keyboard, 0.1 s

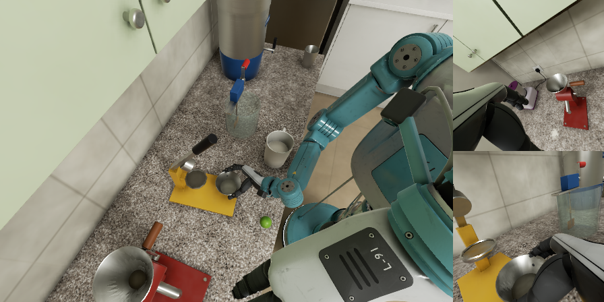R -1 729 313, -79 59 -14, -17 0 99, 79, tips 15 -1 125, 20 96 126, 4 90 125. L 66 274 14, 0 100 0, 92 0 40, 96, tips 15 12 123, 21 -106 124, 4 -106 125. Camera 796, -1 85 53, 100 1 0

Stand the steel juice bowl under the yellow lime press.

R> a11 f3 w2 e1 x15
